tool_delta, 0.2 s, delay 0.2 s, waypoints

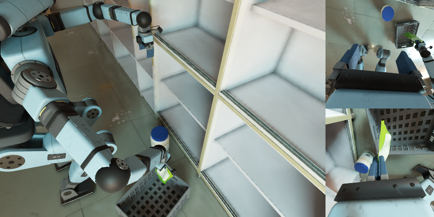R -7 1020 584, 13 98 16, -62 21 -76, 1. L -99 566 1042, 0 100 0, 48 0 -88, 94. Camera 1453, -1 70 71, 100 1 0

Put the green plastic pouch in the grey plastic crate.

R500502510501500500499 L500500510
